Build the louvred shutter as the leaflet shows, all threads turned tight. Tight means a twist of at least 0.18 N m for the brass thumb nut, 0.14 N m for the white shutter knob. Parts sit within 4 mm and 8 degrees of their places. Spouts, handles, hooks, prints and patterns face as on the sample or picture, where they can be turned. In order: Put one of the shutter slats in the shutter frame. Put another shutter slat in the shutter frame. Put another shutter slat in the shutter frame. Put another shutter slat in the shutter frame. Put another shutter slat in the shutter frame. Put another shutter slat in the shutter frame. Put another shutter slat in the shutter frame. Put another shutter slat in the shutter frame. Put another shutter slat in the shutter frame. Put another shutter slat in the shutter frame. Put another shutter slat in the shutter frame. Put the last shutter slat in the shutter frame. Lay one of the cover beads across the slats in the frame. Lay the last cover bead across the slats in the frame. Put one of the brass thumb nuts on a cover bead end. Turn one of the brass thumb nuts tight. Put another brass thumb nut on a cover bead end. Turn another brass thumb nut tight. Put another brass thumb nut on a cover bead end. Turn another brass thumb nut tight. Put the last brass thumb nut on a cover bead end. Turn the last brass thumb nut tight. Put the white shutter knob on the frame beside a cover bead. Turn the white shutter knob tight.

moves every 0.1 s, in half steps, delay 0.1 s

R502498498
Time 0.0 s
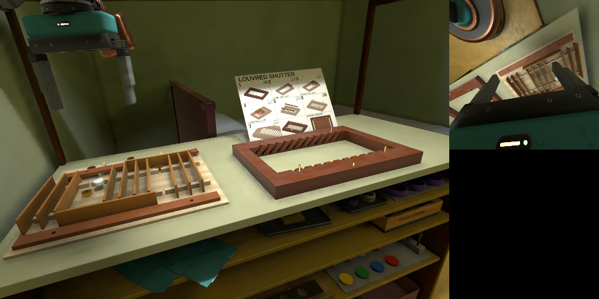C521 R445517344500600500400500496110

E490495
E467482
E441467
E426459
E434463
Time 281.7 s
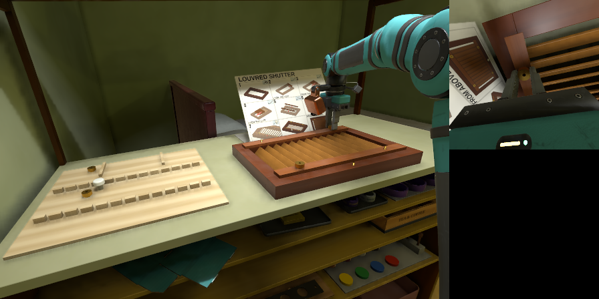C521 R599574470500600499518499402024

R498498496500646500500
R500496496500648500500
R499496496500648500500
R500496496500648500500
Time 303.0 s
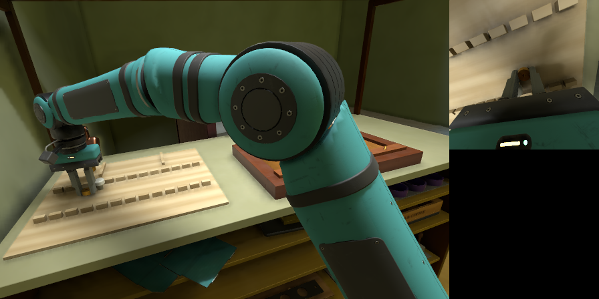C521 R399583389500600500402500479023

R527408498500494500500
R554418495500488500500
R589444495500478500500
R619468493500470500500
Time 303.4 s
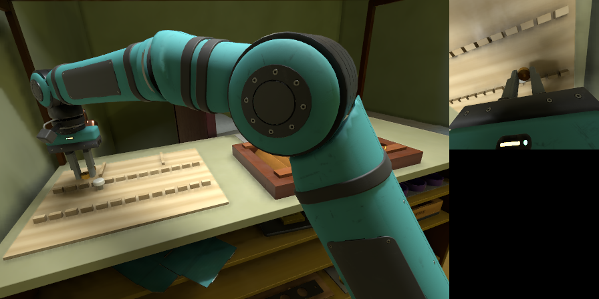C521 R403570388500600500403500476023

R641484492500464500500
R649492493500462500500
R651494490500462500500
R650496491500462500500
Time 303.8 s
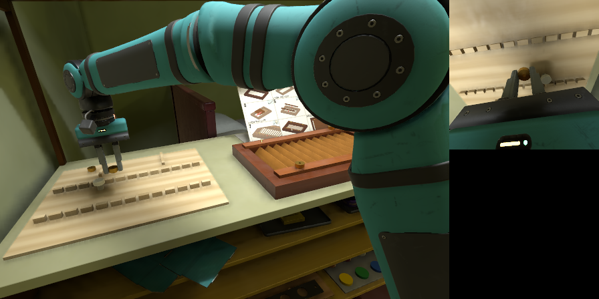C521 R424567388500600500409500458023

R650496490501462498500
R652496492501462498500
R652496493501462498500
R651496493500462500500
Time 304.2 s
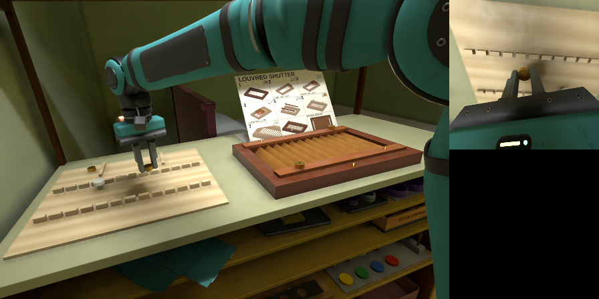C521 R448567386500600500420500439023

R650496492500462500500
R650496492500462500500
R650496491501462499500
R649496492501462499500
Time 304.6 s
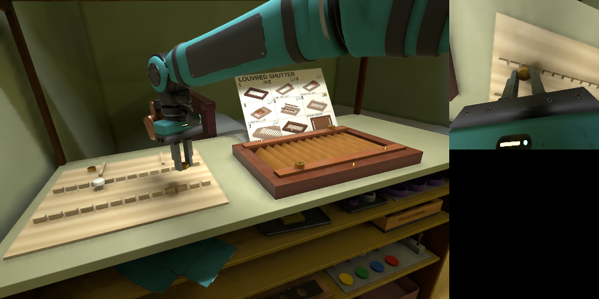C521 R472567386499600500435499424023

R650496491502462499500
R650496492500462500500
R652496495500462500500
R651496498499462498500
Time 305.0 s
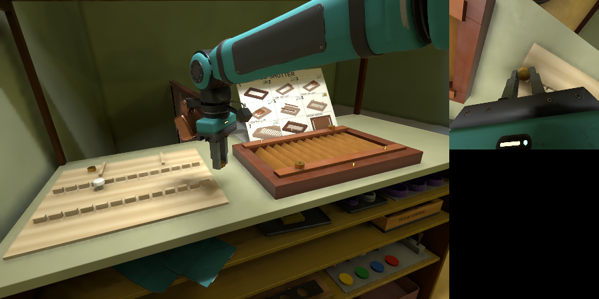C521 R495567385499600500452500412023

R651496506501462497500
R650496512501462497500
R648496519501464497500
R648496524500464500500
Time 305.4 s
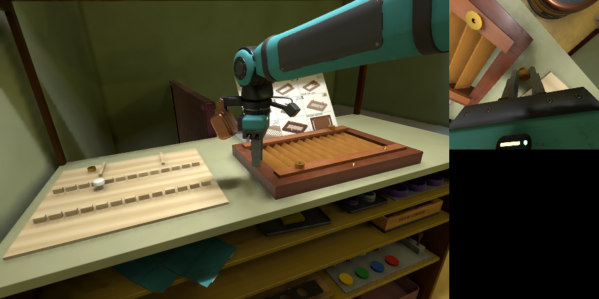C521 R519567386499600500472500404023

R647498531499462498500
R645498539500462498500
R644496542502462498500
R643496544502462498500
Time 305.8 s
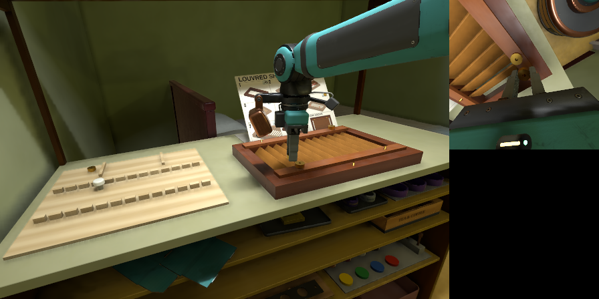C521 R542567391499600499492499400023

R644496545502462498500
R644496544500462498500
R644496546500462498500
R644496546500462498500
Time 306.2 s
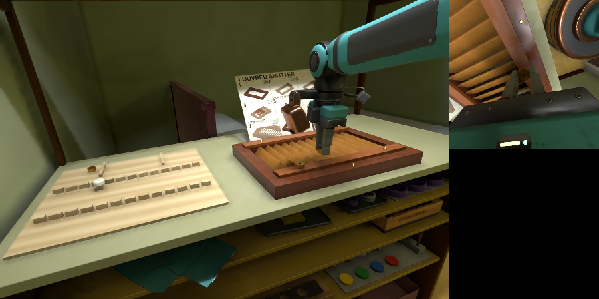C521 R565567398499600500514500401023

R644496546500462498500
R643498546500462498500
R643496546501462498500
R643498546501464498500
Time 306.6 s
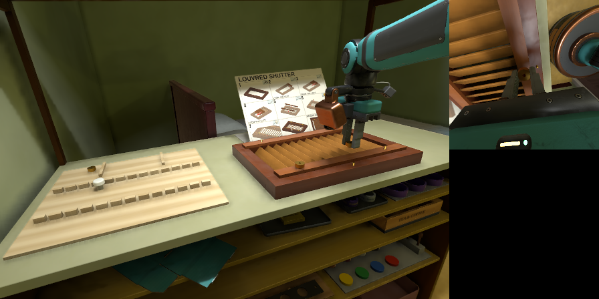C521 R587567405499600500534500406023

R638498544501464498500
R629500541501464498500
R606506535501462498500
R583514528501462498500
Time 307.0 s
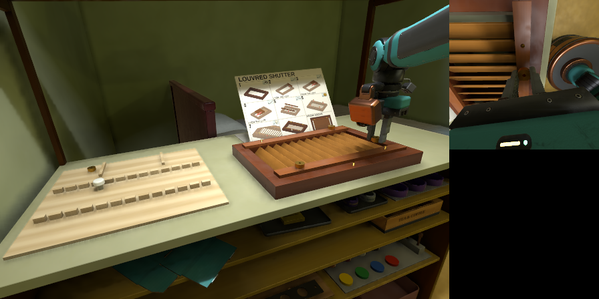C521 R609567411499600500553500415023

R553520518501468498500
R528520509501474498500
R510514503
hold
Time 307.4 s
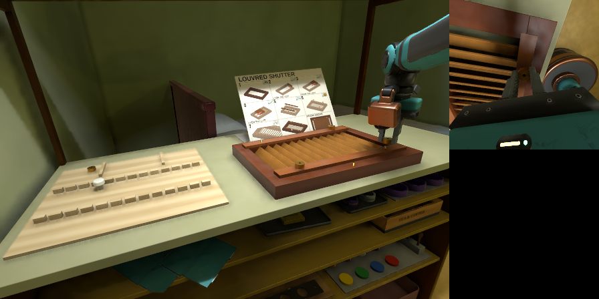C521 R618570414500600500567500426023

R499500499500498500500
R499498499
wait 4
R496498499
hold
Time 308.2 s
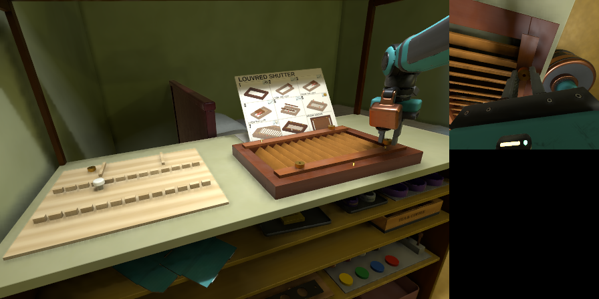C521 R618571415500600500568500427023

hold
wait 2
R497500497
R496504499
R494508497
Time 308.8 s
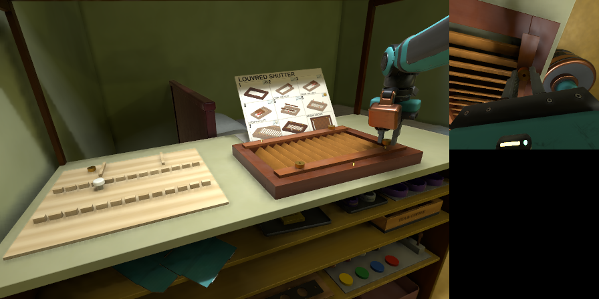C521 R617571415500600500568500427023

R496510499
R497510497
R500510497
hold
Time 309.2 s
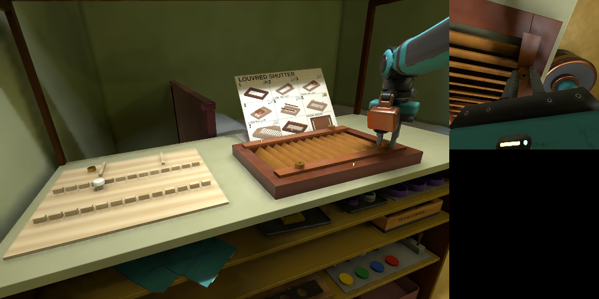C521 R617573415500600500568500427023

R499506499
R499498499
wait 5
R499498499500506500507
R497498497500542500500
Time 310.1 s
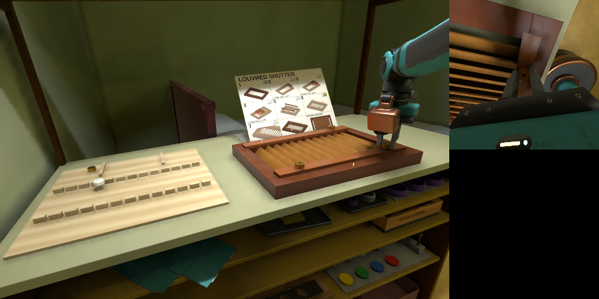C521 R617574415500600500568500427023

R497498497500584500500
R497498497500620500500
R497498498500636500500
R498498499500640500500
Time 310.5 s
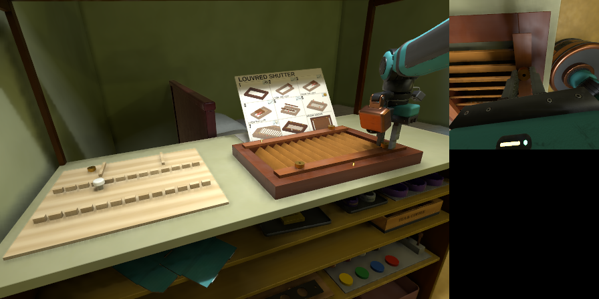C521 R617574415500600500540500408024

R498498498500642500500
R498498498500642500500
R498498498502642500500
R497498497500640500500
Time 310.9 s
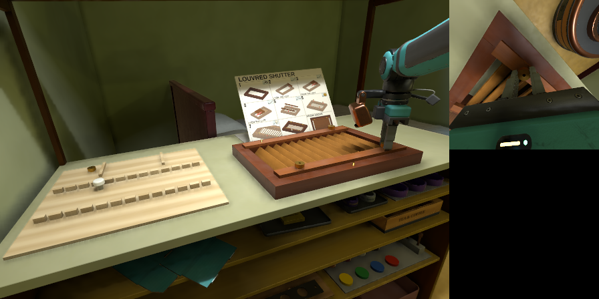C521 R617574415500600500464500407024

R498498497500640500500
R497498497500640500500
R497498498500640500500
R497498497500640500500
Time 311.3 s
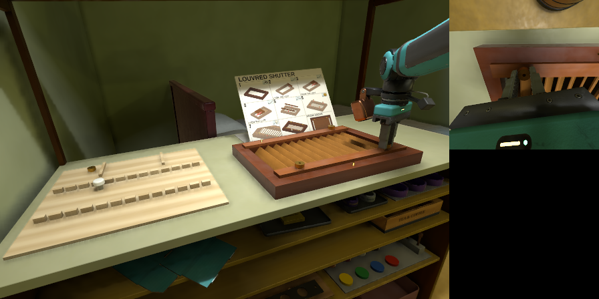C521 R617574415500600500409500458024

R497498497500640500500
R496498498500642500500
R497498496500642500500
R497498497500642500500
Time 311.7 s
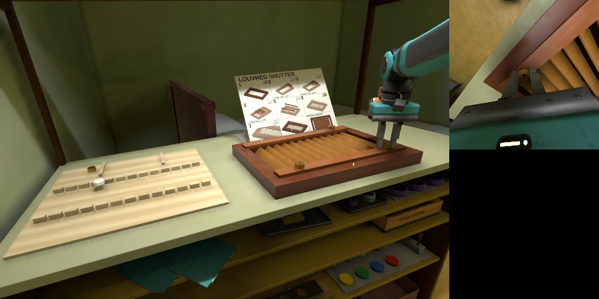C521 R617574415500600500406500533024

R496498498500640500500
R497498497500640500500
R497498498500640500500
R496498498500640500500
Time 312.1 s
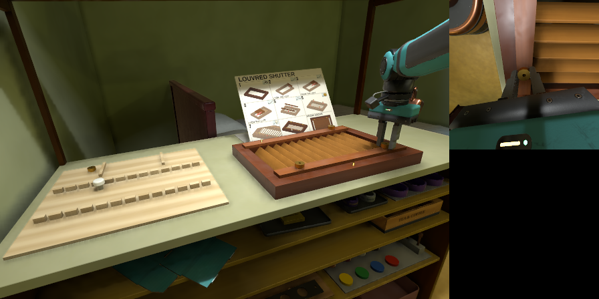C521 R617574415500600500456500590024

R497498497498640499500
R496498498498642502500
R496498499500642502500
R497498499501642502500
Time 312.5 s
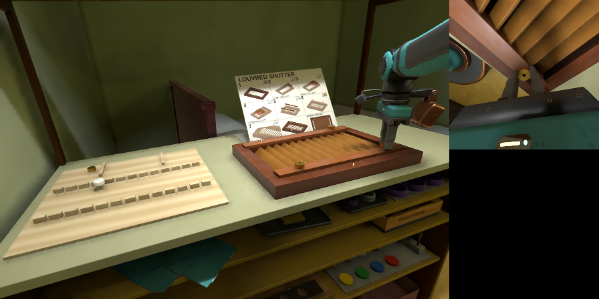C521 R617574415500600500531500595024

R496498498500640500500
R496498498498640501500
R497498498499626502500
R496498498499554502500
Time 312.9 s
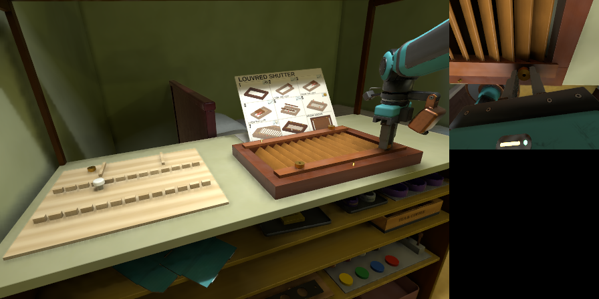C521 R617574415500600500589500546024

R496498499500468500511
R496498497500396500500
R499498498500364500500
R499496497500354500500
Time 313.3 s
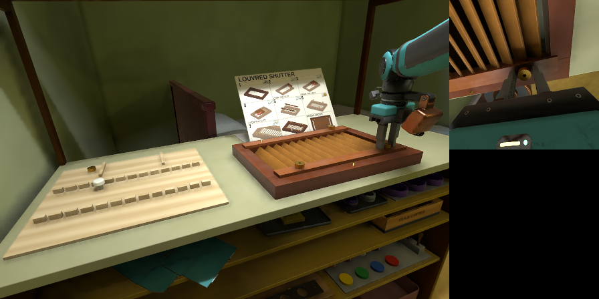C521 R617574415500600500592500539035

R501496498500352500500
R499498499500352500500
R499498498500352500500
R499498498500354500500
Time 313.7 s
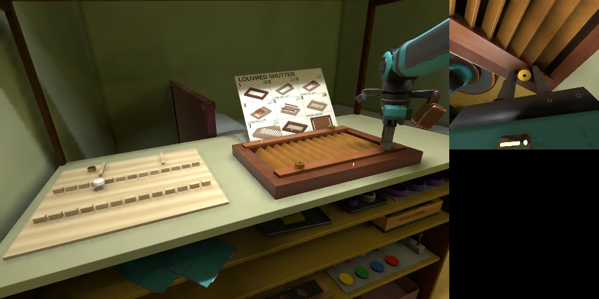C521 R617574415500600500536500593035

R500498498500354500500
R498498498502354500500
R499498498502354500500
R499498497502352501500
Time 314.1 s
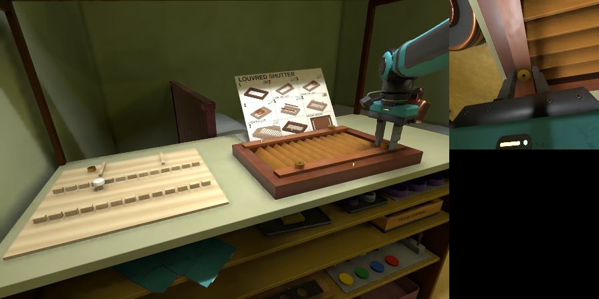C521 R617574415500600500457500590035

R500496497500352500500
R499496499500352500500
R499496498500354500500
R499498498500354500500
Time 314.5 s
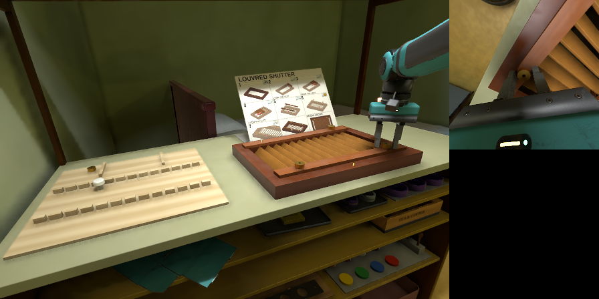C521 R617574415500600500405500531035

R500498498500354500500
R500498498500354500500
R499498498500354500500
R499498497500354500500
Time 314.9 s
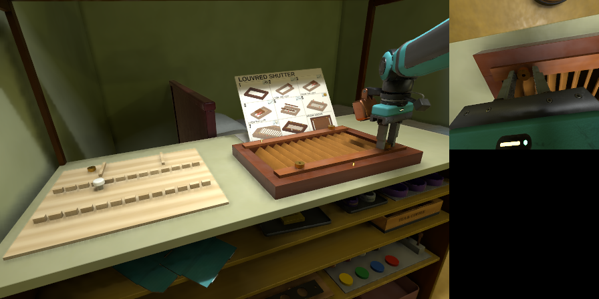C521 R617574415500600500412500453035

R498498499500352500500
R499498498500352500500
R499498498500352500500
R499498498500354500500
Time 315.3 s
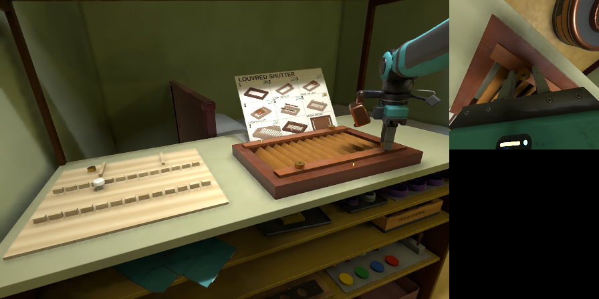C521 R617574415500600500473500404035

R500496498500354500500
R498496498500354500500
R498498499500360500500
R498498499500398500500
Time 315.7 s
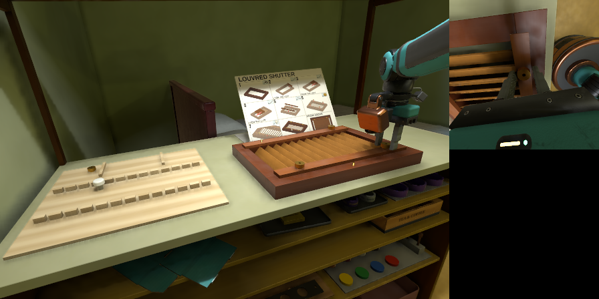C521 R617574414500600500551500414035

R499498499500442500500
hold
hold
hold
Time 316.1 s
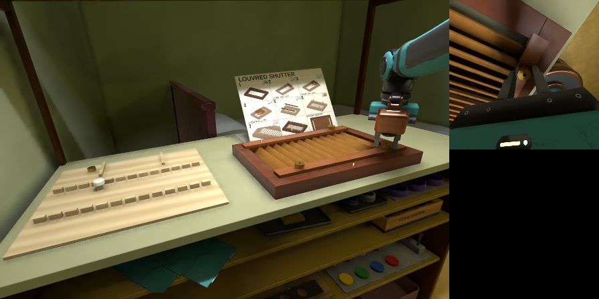C521 R617574415500600500583500445035

hold
R499498498500544500486
R499498498500590500500
R499498498500628500500
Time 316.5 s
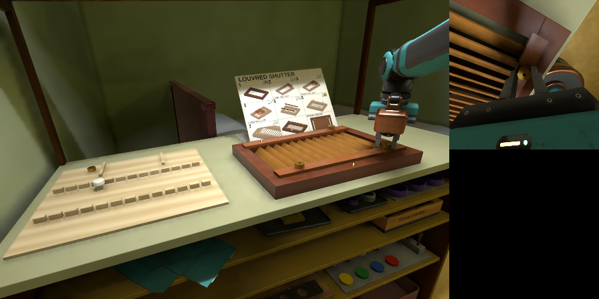C521 R617574414500600500578500438024

R499498499500642500500
R500498497500646500500
R499498497500648500496
R500498498500648500500
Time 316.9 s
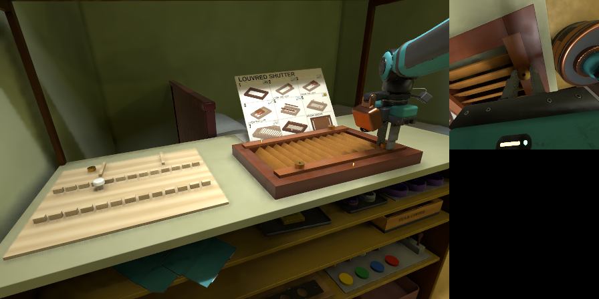C521 R617574415500600500513500401024

R500498498500648500500
R499498496500646500500
R499498496500646500500
R499498496500646500500
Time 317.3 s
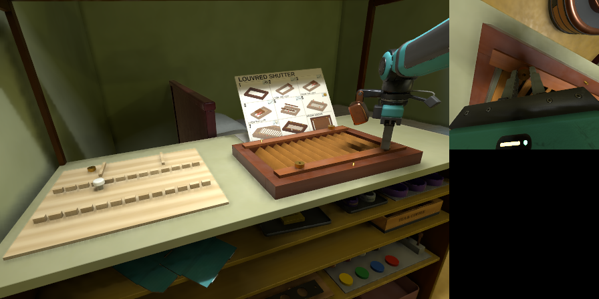C521 R617574415500600500437500422024

R499498496500648500500
R498498496500648500500
R498498495500648500500
R499498496500648500500
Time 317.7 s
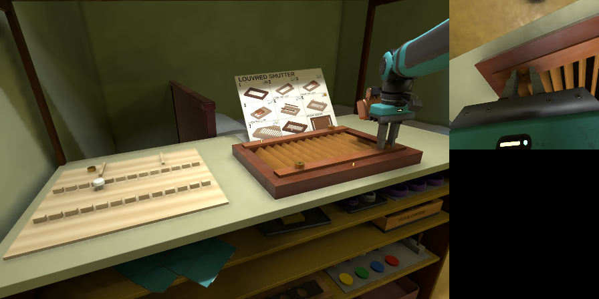C521 R617574415500600500400500492024

R498498496500648500500
R497498497500646500500
R498498496500646500500
R498498497500646500500
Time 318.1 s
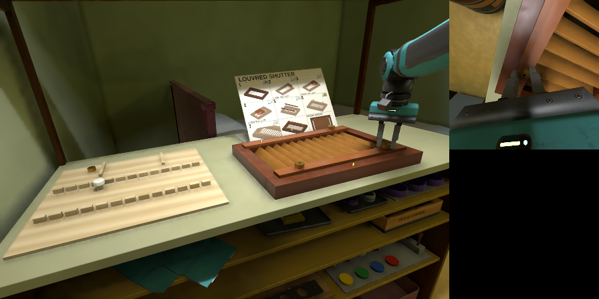C521 R617574415500600500426500567024

R497498497500648500500
R498498496500648500500
R497498497500648500500
R496498497500646500500
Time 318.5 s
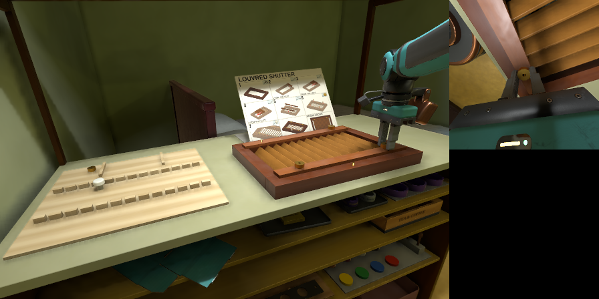C521 R617574415500600500497500600024

R496498498500646500500
R498498499501646502500
R496498497501648502500
R496498498500648503500
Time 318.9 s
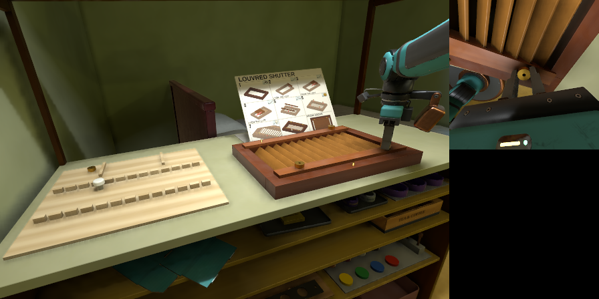C521 R617574414500600500570500571024

R497498497499632502500
R496498498499556502500
R498498499500470500511
R498498500500398500500
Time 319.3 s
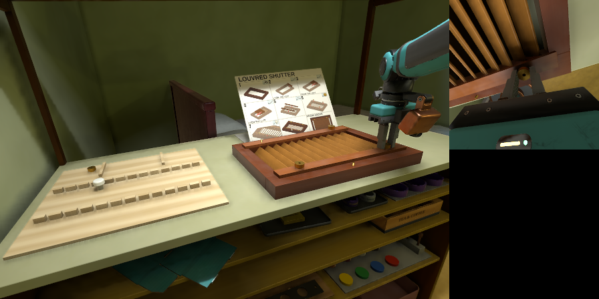C521 R617574414500600500598500520024

R498498500500364500500
R499498497500354500500
R499498497500352500500
R497498497500354500500
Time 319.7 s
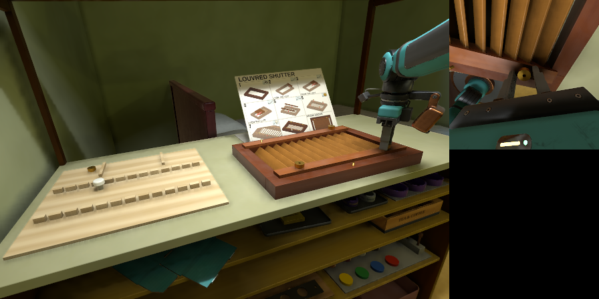C521 R617574415500600500562500578035

R499498498500354500500
R499498498500354500500
R500496498500352500500
R498496498502352500500
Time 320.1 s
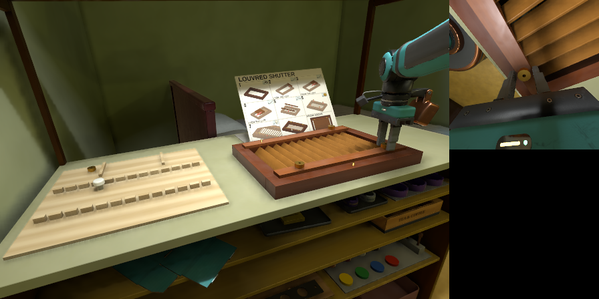C521 R617574415500600500487500599035

R499496498502352500500
R499498497502354501500
R500498497500354500500
R499498499500354500500
